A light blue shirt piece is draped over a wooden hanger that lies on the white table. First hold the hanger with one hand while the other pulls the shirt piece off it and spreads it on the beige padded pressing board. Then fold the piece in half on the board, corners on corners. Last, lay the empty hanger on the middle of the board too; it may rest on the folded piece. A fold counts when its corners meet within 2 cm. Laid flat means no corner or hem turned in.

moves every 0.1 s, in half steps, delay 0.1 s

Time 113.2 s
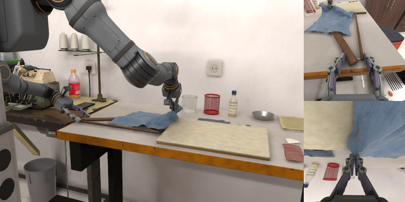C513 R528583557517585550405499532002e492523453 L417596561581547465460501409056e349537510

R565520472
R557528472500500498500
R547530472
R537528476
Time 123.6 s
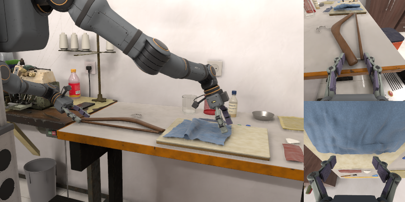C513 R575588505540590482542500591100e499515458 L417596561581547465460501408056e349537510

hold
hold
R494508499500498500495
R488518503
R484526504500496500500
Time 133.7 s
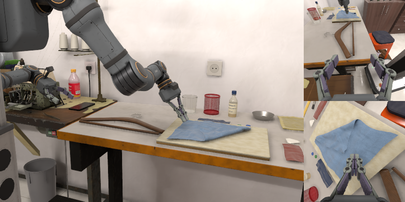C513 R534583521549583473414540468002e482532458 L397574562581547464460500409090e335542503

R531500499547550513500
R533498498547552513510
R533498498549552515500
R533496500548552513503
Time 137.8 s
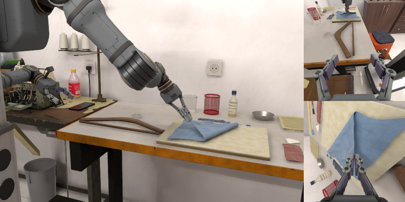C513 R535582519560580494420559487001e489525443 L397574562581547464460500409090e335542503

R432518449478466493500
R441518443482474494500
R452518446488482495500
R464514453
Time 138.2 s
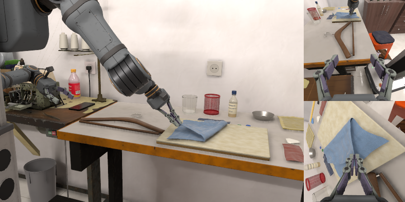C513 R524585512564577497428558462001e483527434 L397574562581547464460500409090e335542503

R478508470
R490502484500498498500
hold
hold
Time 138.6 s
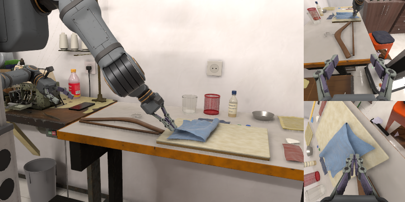C513 R520587506565576498431558457001e481526428 L397574562581547464460500409090e335542503

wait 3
R500498498
hold
hold
R495500489501500498500
R488500478501500496500
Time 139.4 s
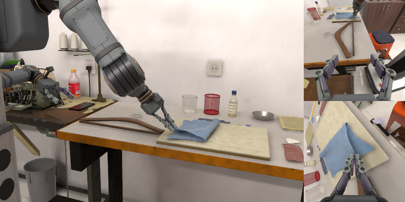C513 R520587506565576498431558457001e481526428 L397574562581547464460500408090e335542503

R484502467502500493500
R481502464504500493500
R481504464504500493500
R482502467504500493513
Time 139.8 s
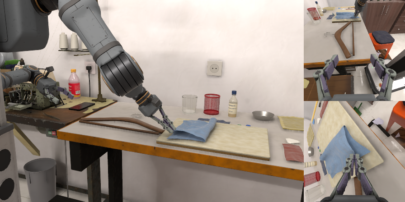C513 R518588502568574499433561458001e480524424 L397574562581547464460500409090e335542503

R484496475
R486490483501500498524
R486486487500500498500
R485486489500500500513
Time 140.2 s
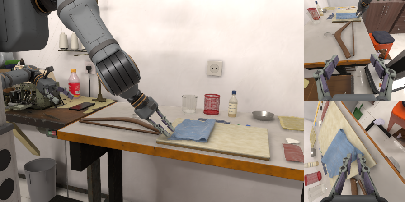C513 R515588498570572500435564459022e479523420 L397574562581547464460500409090e335542503

R485488491
R488488493500500500517
R488484495
R488478495
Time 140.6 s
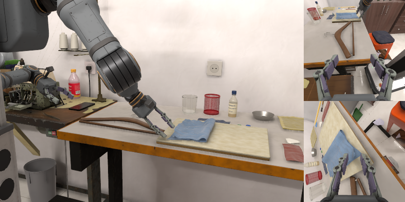C513 R513586496570572500435564459040e479521419 L397574562581547464460500409090e335542503

hold
R495488497
hold
hold
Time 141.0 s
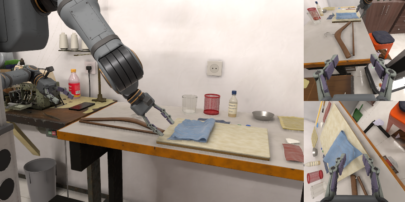C513 R512584496570572500435564459050e480520418 L397574562581547464460500409090e335542503

hold
R509486502496500507491
R520478507491500515483
R538480513485498522500
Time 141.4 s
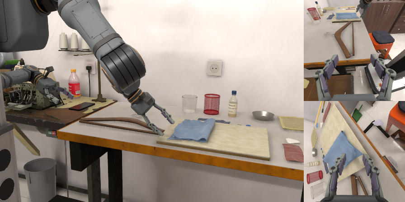C513 R513583496569573500434562458050e482519418 L397574562581547464460500408090e335542503

R554490520484498527476
R563500522482500529500
R565502523484500527491
R557508521486500526500
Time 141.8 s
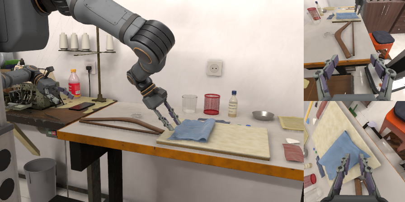C513 R522582499557582493426548452024e499504428 L398574562581547464460500408090e335542503

R547512517489498521500
R531522509493498514500
R516528504496500507500
R502532500499500502500
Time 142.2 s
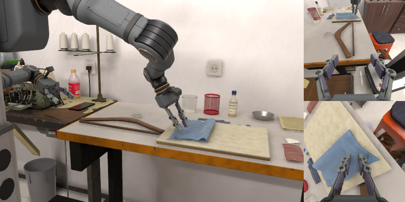C513 R529585502548587488422536449021e502503434 L397574562581547464460500408090e335542503

R496530499
R493520496
R490510494
R485500491
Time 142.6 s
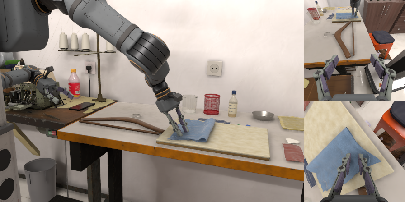C513 R529590502547587487421535449021e497512433 L397574562581547464460500408090e335542503

R481500490
R479498491
R481498490
R486498493
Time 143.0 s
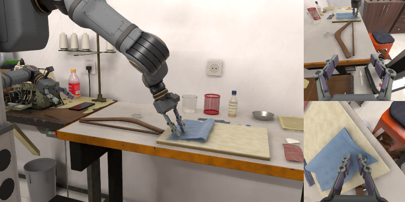C513 R527590501547587487421535449020e496512432 L397574562581547464460500409090e335542503

hold
hold
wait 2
R495498495
R490498494
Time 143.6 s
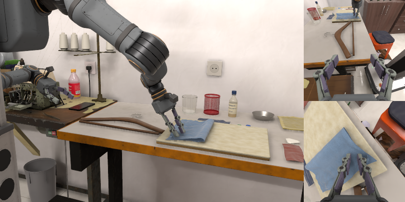C513 R526590500547587487421535449020e496512431 L397574562581547464460500409090e335542503

R488496493
R486496495
R491494496
R493488498
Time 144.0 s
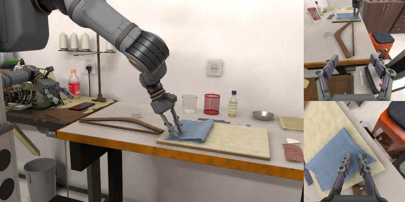C513 R524590500547587487421535449020e496511431 L397574562581547464460500409090e335542503

R499478502
R504468509
R508464515
R508464517
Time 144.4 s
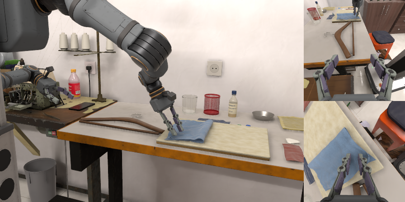C513 R524587500547587487421535449021e498508431 L397574562581547464460500408090e335542503

R505474511
hold
hold
hold
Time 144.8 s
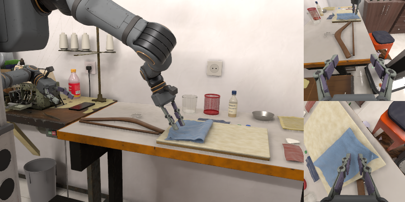C513 R525583503547587487421535449021e501505434 L397574562581547464460500408090e335542503

hold
R498488499
R496480501
R486476512499496502500
R474478527498494507500
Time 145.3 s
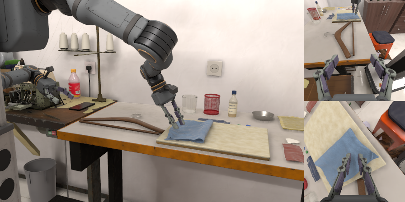C513 R525582503547587487421535449021e502503434 L397574562581547464460500408090e335542503

R453476551497488511500
R434474574498484515507
R420478592496480517500
R412490602495480520516
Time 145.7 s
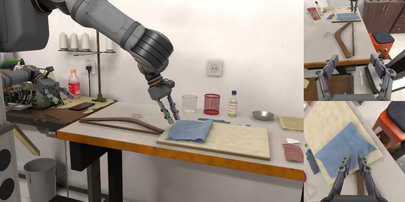C513 R519578510543589488422530445022e498512436 L397574562581547464460500408090e335542503

R407504607495478520500
R405514608495478520515
R405518608495478520500
R405520608495478520516
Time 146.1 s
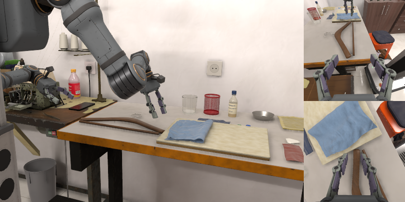C513 R505578527534594490427520435043e478534452 L397574562581547464460500408090e335542503

R405520608495476522500
R406520605497476521515
R410520602497478521500
R416520595497480519508
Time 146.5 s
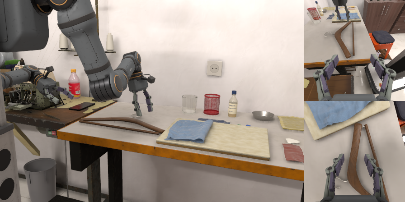C513 R490582544524597490434508425064e460541472 L397574562581547464460500408090e335542503

R430516577498484515500
R448510556499488511500
R471504532501492506500
hold
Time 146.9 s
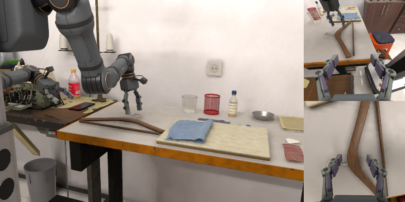C513 R478585559516598489441500419072e451539486 L397574562581547464460500408090e335542503

hold
hold
hold
hold
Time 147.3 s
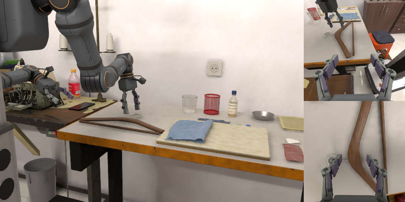C513 R476585560514598490443500418072e450538487 L397574562581547464460500409090e335542503

hold
hold
R501500498
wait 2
R500498498
hold
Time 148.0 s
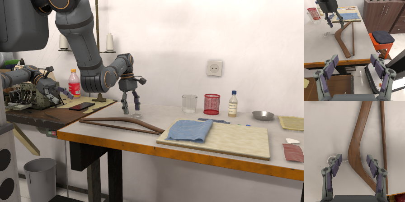C513 R477586560514598490443500418072e450538487 L397574562581547464460500409090e335542503

hold
R500514498
R500530498500500500497
R498544499
R498546499500500500492
R498542499
